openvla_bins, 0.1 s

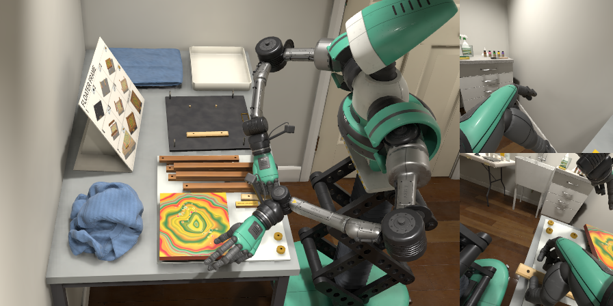R 150 125 1866, 28 74 61, 2 63 -78, 18, tips 17 23 106, 17 70 108, 6 44 74, -10 40 66, -21 39 59. L -39 251 1507, -79 53 31, 14 -34 93, 96, tips 15 12 123, 24 -106 124, 6 -106 125, -10 -40 67, -21 -39 59. Base. Camera 1300, 7 -77 -63

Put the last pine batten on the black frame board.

128 129 129 128 128 128 48 128 128 128 128 128 128 128 128 128 128 128 128 128 128 128 128 128 128 128 128 128 255 128 128 128 128 128 128 128 128 128 128 128 128 128 128 128 128 128 128
